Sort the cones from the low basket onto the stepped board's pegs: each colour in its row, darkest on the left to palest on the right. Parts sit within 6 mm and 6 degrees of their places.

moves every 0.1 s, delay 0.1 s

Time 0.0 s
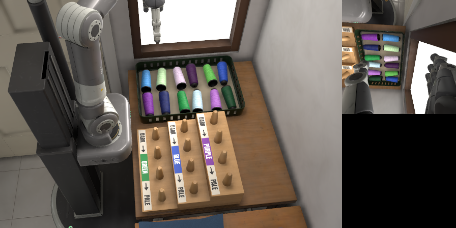C556 R488738525500600500488500599153t500408676i530590678m500590678r470590678e441667438

hold
R507501495
R518502489
R532503481
R543504475
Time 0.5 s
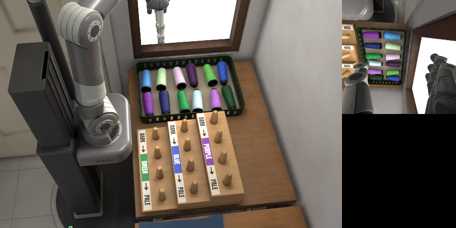C556 R493738522500600500488500599153t500408676i530590678m500590678r470590678e441667438

R549505471
R551505470
R545504473
R536503478
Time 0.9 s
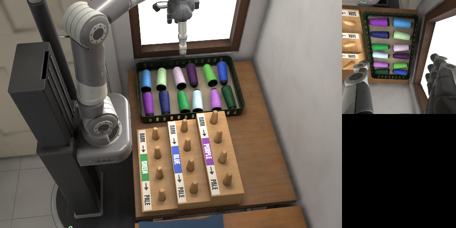C556 R517741508500600500488500599153t500408676i530590678m500590678r470590678e447667439

R524503485
R514502492
R506500497
hold
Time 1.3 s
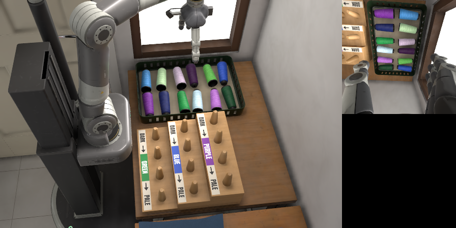C556 R524742503500600500488500599153t500408676i530590678m500590678r470590678e450668439

R500500499
hold
R500500500
Ri500503499r500503499
Ri500513494r500513494
Ri500520490r500520490
Ri500528482r500528482
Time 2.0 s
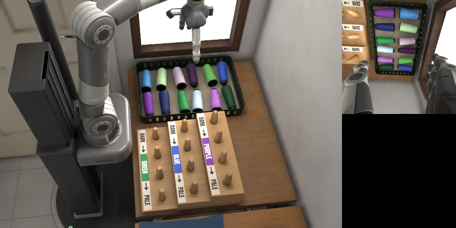C556 R525742503500600500488500599153t500408676i530597676m500590678r470597676e450668439

Ri500522485r500522485
Ri500515489r500515489
Ri500508494r500508494
hold
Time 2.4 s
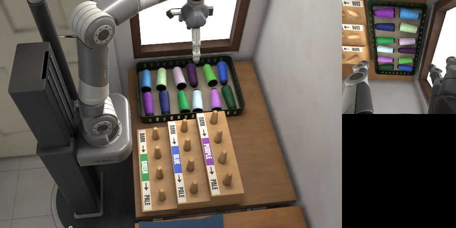C556 R525742503500600500488500599153t500407676i530624658m500590678r470624658e450668439

Rt500501500m500499500
R507500496t500509500m500491500
R517502489t500512500m500488500
R530504482t500511500m500489500
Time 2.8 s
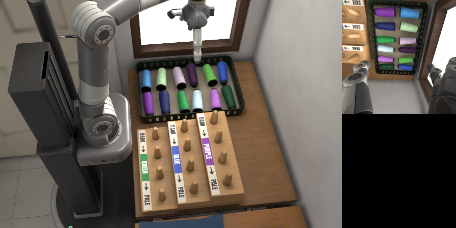C556 R528742501500600500488500599145t500414677i530624658m500582679r470624658e451668439

R540504476t500509499m500490499
R540504476t500508499m500489499
R533504480t500507500m500489500
R523502486t500507500m500488500
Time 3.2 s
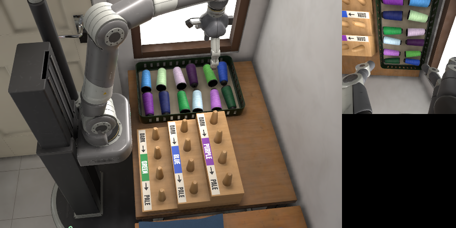C556 R544744491499600500488500599121t500425676i530624658m500569678r470624658e460670440

R514501492t500507500m500487500
R506500497t500507500m500488500
R501500499t500508500m500488500
Rt500508499m500488500
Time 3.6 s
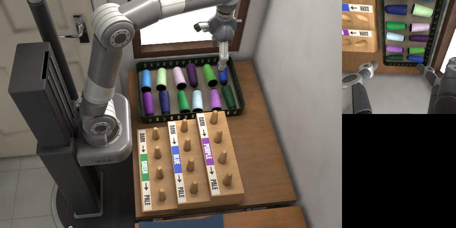C556 R548744489500600500488500599100t500432676i530624658m500555678r470624658e463670440

Rt500509500m500489500
Rt500510500m500495500
Rt500510500m500496500 B498500500
Rt500510500 B489500500
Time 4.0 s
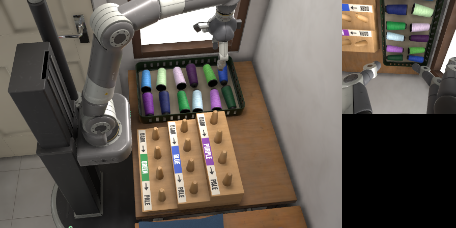C556 R548744489500600500488500599081t500442676i530624658m500546678r470624658e462670440

Rt500509500 B474500500
Rt500505500 B459500500
Rt500507499i500499500m500486498r500499500 B451500500
R499499500t500504500i500501499m500499500r500501499 B449500500
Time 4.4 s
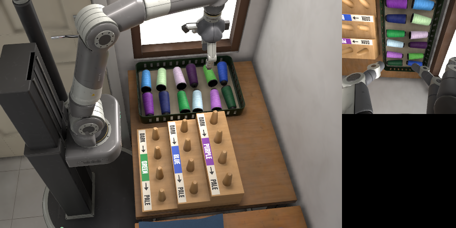C556 R532744487500600500488500599069t500450676i530623659m500542678r470623659e446670438

Rt500501500m500499500 B454500500
Rt500503500m500506501 B465500500
Ri500504496r500504496 B480500500
hold
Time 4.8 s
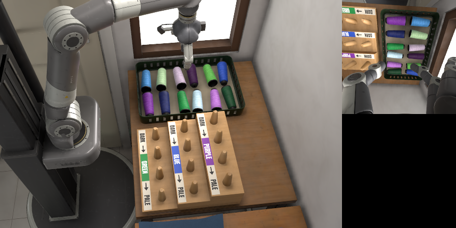C556 R516744485500600500488500599066t500453676i530622659m500542678r470622659e430670436

hold
Ri500504496m500501500r500504496
hold
hold
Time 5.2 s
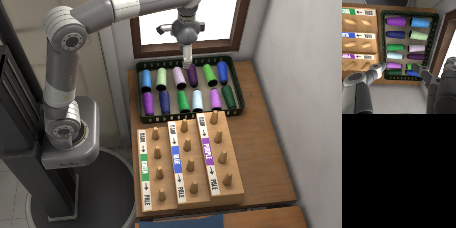C556 R516744485500600500488500599066t500454676i530621660m500543678r470621660e430670436

hold
R499490502501508500500t500503500i500503497m500497500r500503497
R498485504501518500500t500511500m500489500
R498505506502527500500t500507499i500502498m500490498r500502498
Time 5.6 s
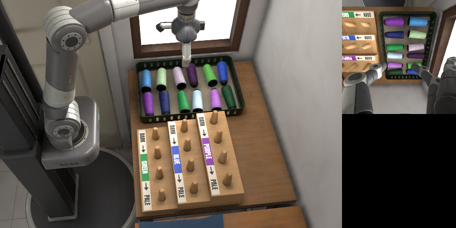C556 R516741486500600501497499600064t500455676i530621660m500542678r470621660e430670436

R498531507502534500500t500502500i500504497m500498500r500504497
R499546504502537499500t500505500m500497500
R499550502502537498500t500507499i500503497m500490498r500503497
R499552500503538498500t500518496i500498502m500472492r500498502
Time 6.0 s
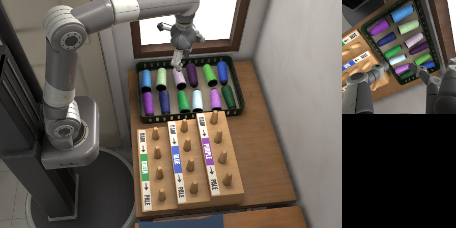C556 R515758488503600503554496584047t500463676i530624658m500533678r470624658e430670437

R499553499502538497500t500502500i500501499m500498500r500501499
R499552499502537497500m500507502
R499550500502535497500
R500543500501530498500m500507502
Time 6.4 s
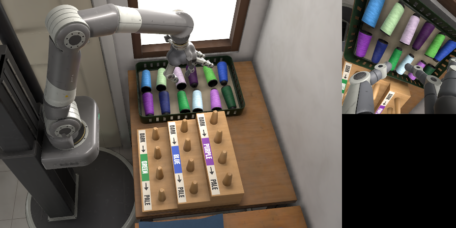C556 R515781488508600503591492541040t500467675i530624657m500530677r470624657e433671440

R499534500501524498500
R499522499500516498500
R499512499500508499500
R500505500500503499500
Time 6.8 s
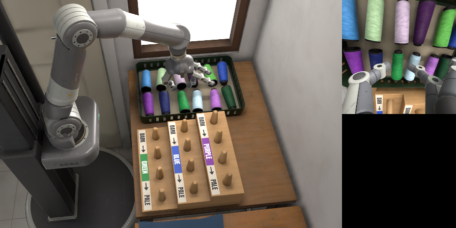C556 R515792488510599500598490516044t500466675i530624657m500532678r470624657e436673442

hold
hold
hold
R501513500501500500500
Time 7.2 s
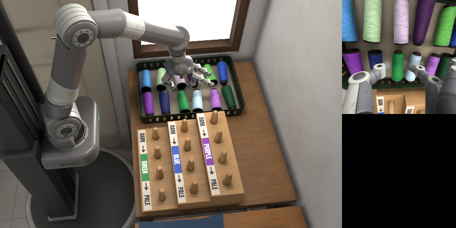C556 R515792488511599500598489515044t500466675i530625657m500532678r470625657e436673442

R501525499
R502526499
R501522500
R501519500
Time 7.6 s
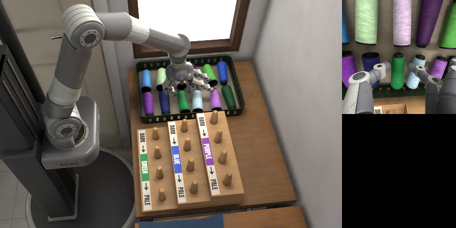C556 R516803488510599501598489515044t500466675i530625657m500532678r470625657e442675445

R502516500
R501509500
hold
hold
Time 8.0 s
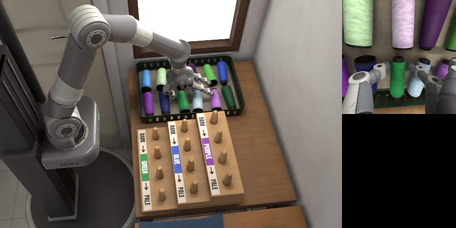C556 R516807488511599501598489515043t500466675i530625657m500532678r470625657e444676446

hold
Rt500503500m500496500
Rt500504500m500495500
Rm500495500
Rt500504500m500495500
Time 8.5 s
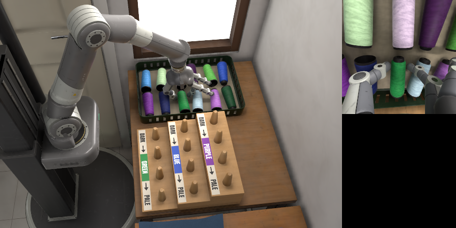C556 R516807488511599501598489515039t500467675i530625657m500529678r470625657e444676446

Rt500501500m500498499
Rt500503499i500497503m500493498r500497503
Rt500506498i500493506m500489496r500493506
Rt500507498m500488497
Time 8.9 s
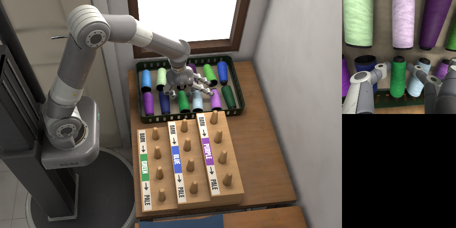C556 R516807488511599501598489515036t500468676i530624658m500527678r470624658e444676446

Rt500508498i500492506r500492506
Ri500492506r500492506
Ri500492506r500492506
Ri500492505r500492505
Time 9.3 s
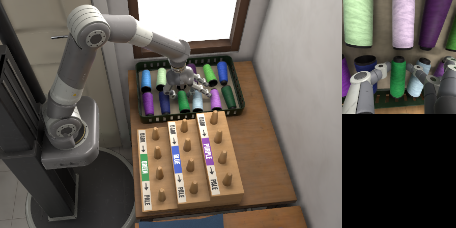C556 R516807488511599501598489515034t500469675i530613666m500526678r470613666e444676446

Ri500492505r500492505
R500497500t500506498i500492505m500490497r500492505
R499486499496500500500t500505499i500492505m500493498r500492505
R497472498492501499500t500504499m500494498
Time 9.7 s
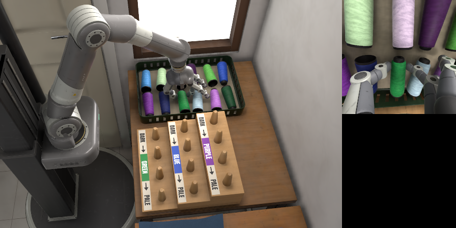C556 R516805488511599499598490515035t500469675i530604672m500527678r470604672e443676446

R496457496488501499500t500503500i500498500m500495499r500498500
R495446492484502499500i500502498m500496499r500502498
R495443485484504500500t500502499i500505496r500505496
R493445478486506501500t500502499i500507496m500497499r500507496
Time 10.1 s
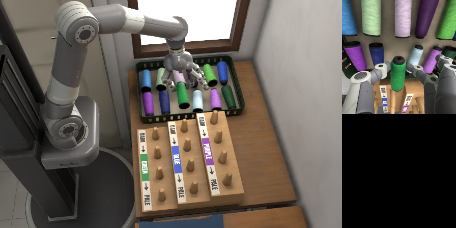C556 R514786485512598481599491514036t500468676i530602673m500527678r470602673e436673446

R490454465491511502500i500507496r500507496
R487464453496515503500i500507496r500507496
R485474446498517503500i500505497r500505497
R484483442498518503500t500502500i500504497m500498500r500504497
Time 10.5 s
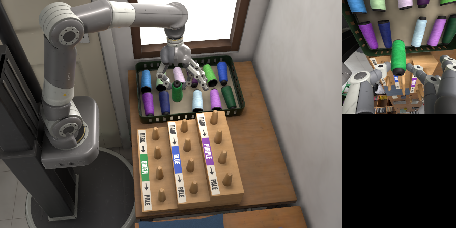C556 R509767468505595470600494497036t500468676i530610668m500527678r470610668e428670441

R483491441498517503500i500503498r500503498
R483496440499517503500i500503498r500503498
R483499440499517503500m500497499
R483500442499516503500
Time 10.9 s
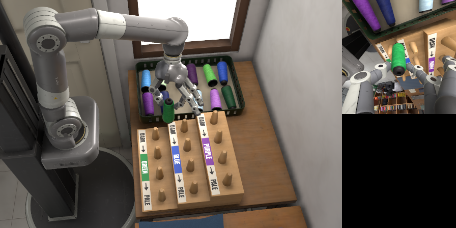C556 R500764438492595470595498468036t500468676i530614665m500528678r470614665e417667431

R485500451499513502500m500496499
R489499461499510501500i500501499m500497499
R493500475499507501500
R496500487499504501500
